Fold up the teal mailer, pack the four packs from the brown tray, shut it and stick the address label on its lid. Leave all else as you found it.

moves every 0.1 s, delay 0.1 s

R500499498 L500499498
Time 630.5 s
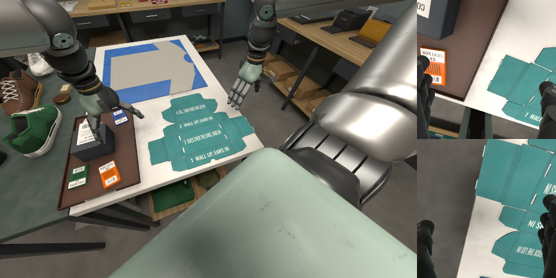C555 R538594376500600501423500436126t500425645i523574647m500574647r477574647e591501327 L422592332501600501576499565126t500576645i523426647m500426647r477426647e408503258 E460555

R500497498 L500498498
R500493498e498494502 L500493498e502495502
R500487499e498487502 L500487498e501488502
R500481499e498481502 L500481498e501483502
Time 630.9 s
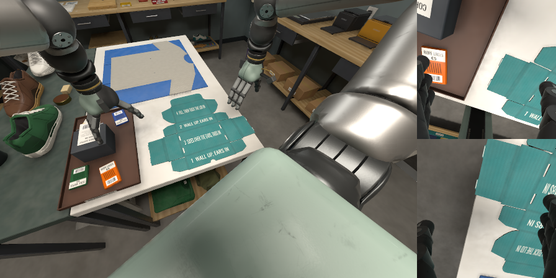C555 R538594376500600500423500436126t500425645i523574647m500574647r477574647e591502327 L422591332501600500576499565126t500576645i523426647m500426647r477426647e408503258 E460555

R500476498e498479501 L500477498e502480502
R500471498e498477500 L500472499e503477501
R500474498e498477501 L500474499e503478502
R500477499e498478501 L500477498e502479502
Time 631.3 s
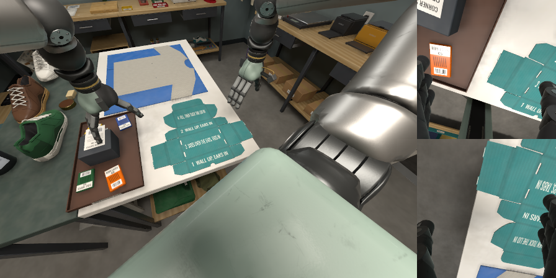C555 R538592376500600501423500436126t500425645i523574647m500574647r477574647e591502327 L422590332501600501576499565126t500576645i523426647m500426647r477426647e409503258 E460555

R500478499e498479502 L500479498e501480502
R500477499e498478502 L500478499e501480502
R500478498e498478502 L500478498e501480502
R500478498e498479502 L500478498e501480502
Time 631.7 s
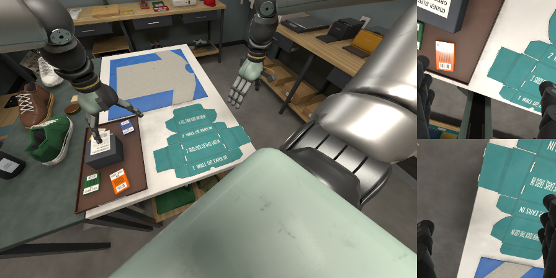C555 R538593376500600501423500436126t500425645i523574647m500574647r477574647e591502327 L422590332501600500576499565126t500576645i523426647m500426647r477426647e409503258 E460555

R500477498e498479501 L500477498e502479502
R500477498e498479501 L500478498e502480502
R500479498e498480502 L500480498e502481502
R500480498e498480502 L500481498e501482502
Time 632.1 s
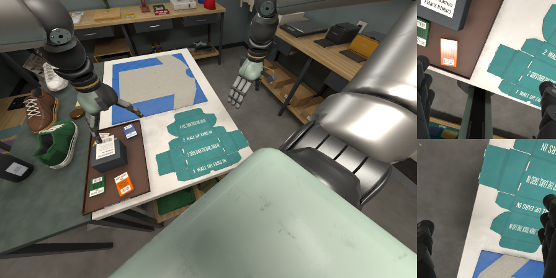C555 R538592376500600501423500436126t500425645i523574647m500574647r477574647e591501326 L422590332501600500576499565126t500576645i523426647m500426647r477426647e409503258 E460555

R500479499e498480502 L500479499e501481502
R500478499e498479502 L500478498e501481502
R500480498e498480503 L500480498e501481502
R500485498e499483504 L500486498e500484503
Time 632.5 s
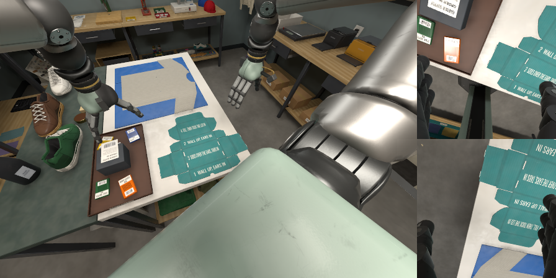C555 R538593376500600501423500436126t500425645i523574647m500574647r477574647e591502326 L423590332501600500576499565126t500576645i523426647m500426647r477426647e409503258 E460555

R500492498e499490504 L500492498e500491503
hold
hold
hold
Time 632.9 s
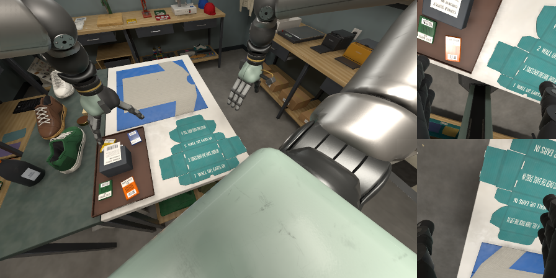C555 R538595376500600501423500436126t500425645i523574647m500574647r477574647e592502327 L423592332501600500576499565126t500576645i523426647m500426647r477426647e408503258 E460555

hold
hold
B498497496
B494489484
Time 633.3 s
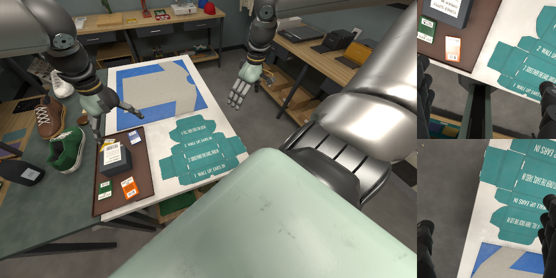C555 R538595376500600501423500436126t500425645i523574647m500574647r477574647e592502327 L423592332501600500576499565126t500576645i523426647m500426647r477426647e408503258 E460555

B487479467
B480469451
B475462440
B473458434
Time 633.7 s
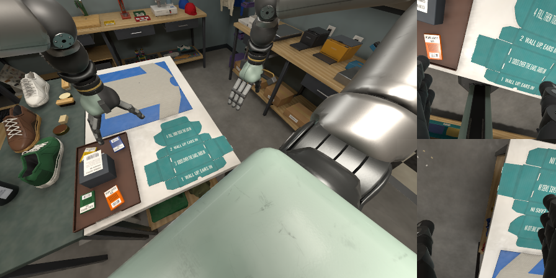C555 R539594376501600501423501436126t500425645i523574647m500574647r477574647e590502329 L424592331502600501576498565126t500576645i523426647m500426647r477426647e408503255 E460555

B473459435
L496500497 B475462440
B480470451
B487480466
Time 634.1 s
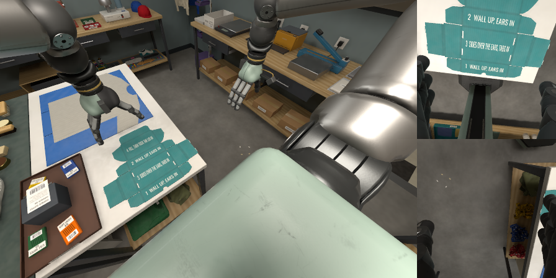C555 R537595375499600500423500436126t500425645i523574647m500574647r477574647e586502327 L422591331500600500576500565126t500576645i523426647m500426647r477426647e403503255 E460555

B493490482
hold
hold
hold
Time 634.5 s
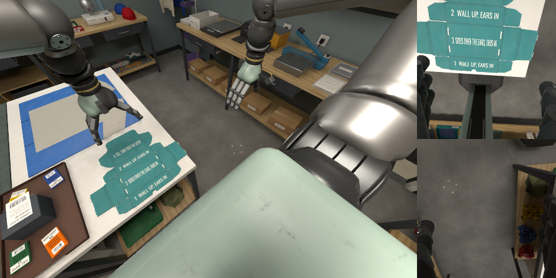C555 R537594376500600501423500436126t500425645i523574647m500574647r477574647e590501328 L421592331501600500576499565126t500576645i523426647m500426647r477426647e407503258 E460555

hold
hold
hold
hold
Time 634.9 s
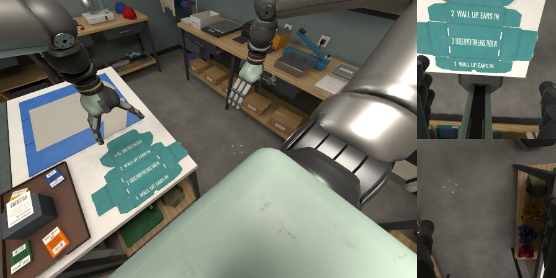C555 R538595376500600500423500436126t500425645i523574647m500574647r477574647e592502327 L423592332501600500576499565126t500576645i523426647m500426647r477426647e408503258 E460555

hold
hold
hold
E512499
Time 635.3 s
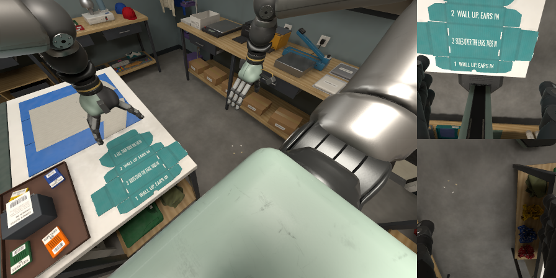C555 R538595376500600501423500436126t500425645i523574647m500574647r477574647e592501327 L422592332501600500576499565126t500576645i523426647m500426647r477426647e408503258 E460555

E537498
E572495
L500499498 E603493
E622492
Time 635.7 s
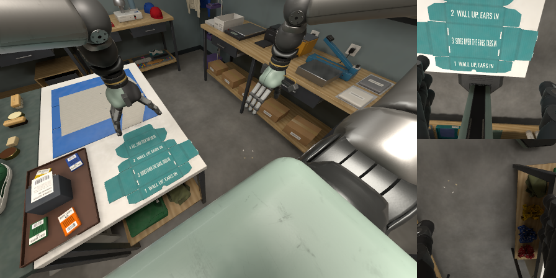C554 R563595366500600501413500451126t500425645i523574647m500574647r477574647e607502308 L442592344501600500587499550126t500576645i523426647m500426647r477426647e414503274 E471554

E624492
E610493
E580495
hold
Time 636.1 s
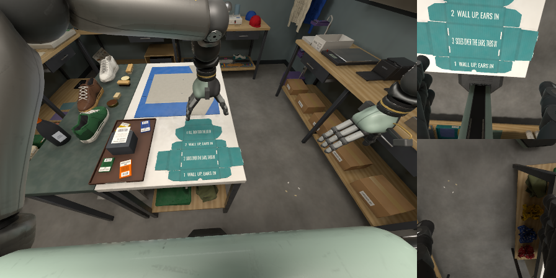C552 R621595317500600500400500500126t500425645i523574647m500574647r477574647e631502246 L504593357501600500600499501126t500576645i523426647m500426647r477426647e446504310 E500552

hold
hold
hold
hold
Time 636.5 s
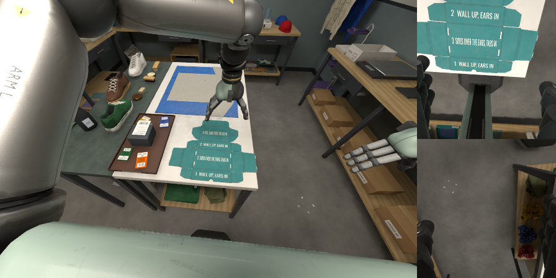C552 R629595304500600500400500510126t500425645i523574647m500574647r477574647e632502232 L517593356501600500600499490126t500576645i523426647m500426647r477426647e454504315 E506552

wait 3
R499500498
R499502497501500501500
R499504496501501502500
R499506495502501502500
R498508495502501503500
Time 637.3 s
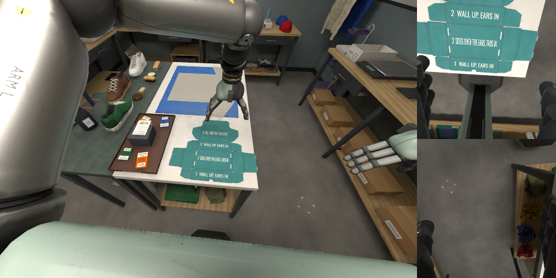C552 R629597303499600501401498511126t500425645i523574647m500574647r477574647e633504230 L517593356501600500600499490126t500576645i523426647m500426647r477426647e454504315 E506552

R496511494502501504500
R494514494502500504500e511521492
R491516495503500505500e512526491
R488519497504499506500e512530492
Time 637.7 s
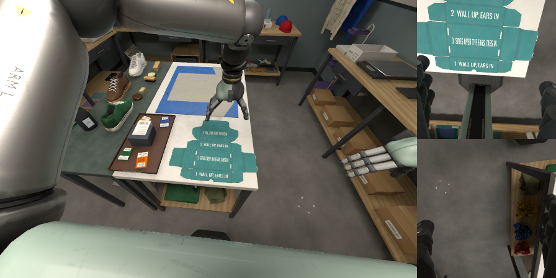C552 R628602302493600504401493511126t500425645i523574647m500574647r477574647e636511226 L517593356501600500600499490126t500576645i523426647m500426647r477426647e454504315 E506552

R484521498504499507500e511531494
R479522500504498507500e511534495
R473523503504496508500e511538498
R468523506504495508500e510541503
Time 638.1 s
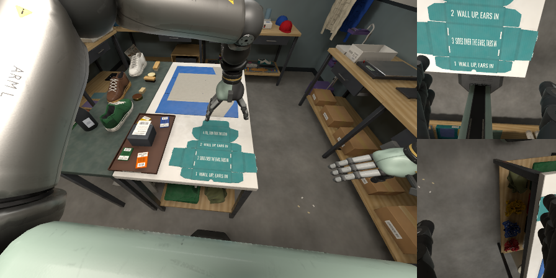C552 R621611301483598510402482509126t500425645i523574647m500574647r477574647e641524222 L517593356501600500600499490126t500576645i523426647m500426647r477426647e454504315 E506552

R462523509504494508500e509544508
R456521512505492508500e506544514
R450518515506490508500e505542518
R444515516506488508500e502542524
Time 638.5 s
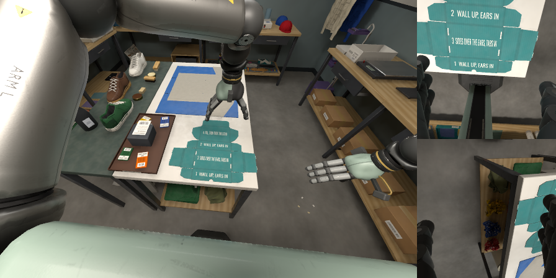C552 R605622306470594513405470498126t500425645i523574647m500574647r477574647e644541225 L517593356501600500600499490126t500576645i523426647m500426647r477426647e454504315 E506552

R439511516506486507500e499540530
R436506517507485506500e496534535
R433502517508483505500e493529541
R432499514508481503500e489525547
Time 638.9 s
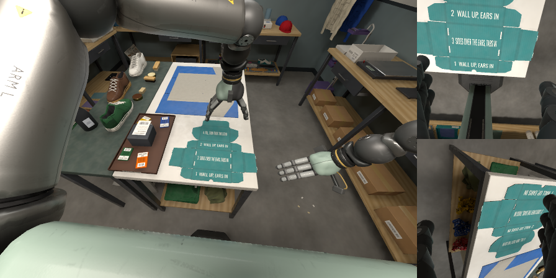C552 R580627313457589515411461476126t500425645i523574647m500574647r477574647e644558238 L517593356501600500600499490126t500576645i523426647m500426647r477426647e454504315 E506552

R432495510509480501500e486518550
R433492506510479500500e483511551
R438491502510479498500e481505550
R443491499510479497500e478498550
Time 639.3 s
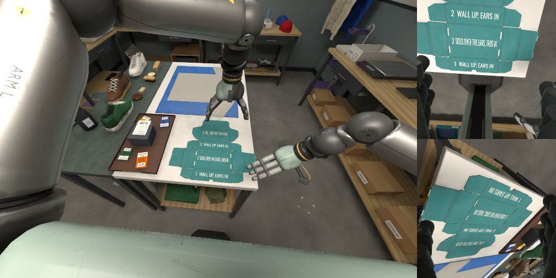C552 R551626318451587512424465446126t500425645i523574647m500574647r477574647e638565258 L517593356501600500600499490126t500576645i523426647m500426647r477426647e454504314 E506552

R448491496510479495500e475490550
R454492493511480493500e473483548
R460493491511480492500e471478545
R468495490511480491500e471476539
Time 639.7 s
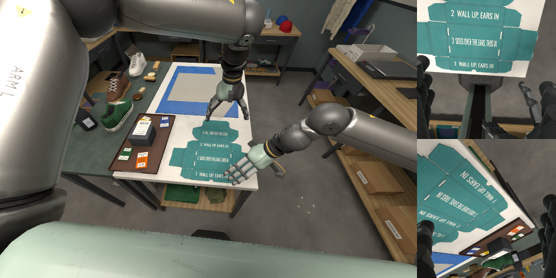C552 R528623317455588511443480420126t500425645i523574647m500574647r477574647e627562280 L517593355501600500600499490126t500576645i523426647m500426647r477426647e454504314 E506552

R474497491511481490500e468472536
R481498491511482489500e469468532
R487499492511483488500e468466527
R492500494510484488500e468466522
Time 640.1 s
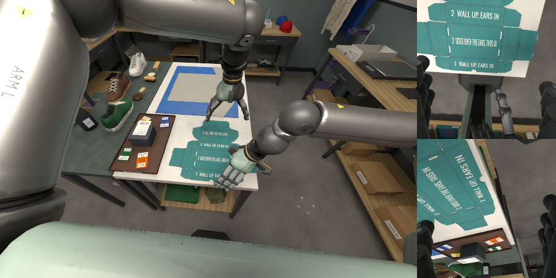C552 R517622314465593514467502406126t500425645i523574647m500574647r477574647e614550296 L517593355501600500600499490126t500576645i523426647m500426647r477426647e455504314 E506552

R497501496510486488500e471466517
R501501498510488488500e473467513
R503501499509489489500e473471510
R505500500508490489500e476475508
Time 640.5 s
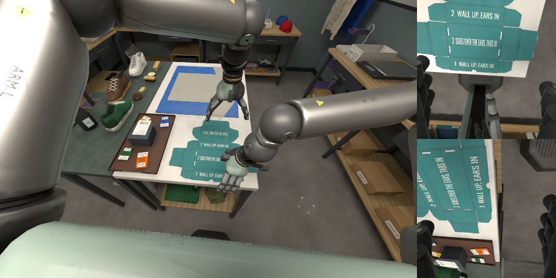C552 R516622313477595521487519403126t500425645i523574647m500574647r477574647e601534304 L517593355501600500600499490126t500576645i523426647m500426647r477426647e455504314 E506552

R507499502507491490500e479475504
R508499502506493491500e482479502
R507499502505495493500e485483501
R506498502505496494500e487487501
